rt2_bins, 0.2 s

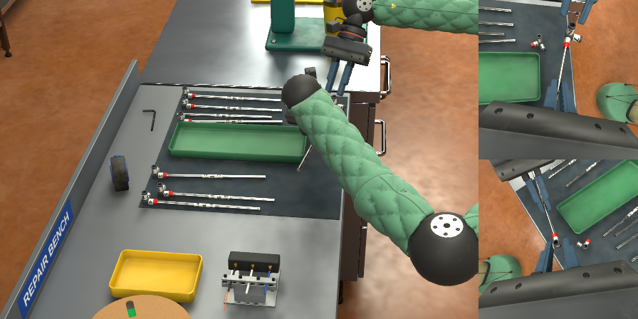R 856 441 1009, -23 57 -79, 93 38 0, 20. L 793 543 969, 30 -51 -80, -86 -51 1, 7. Camera -307 1536 1990, 66 -46 -60, -60 -80 -5

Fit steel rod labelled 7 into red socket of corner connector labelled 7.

0 138 134 121 130 129 100 208 128 146 130 128 128 153 255
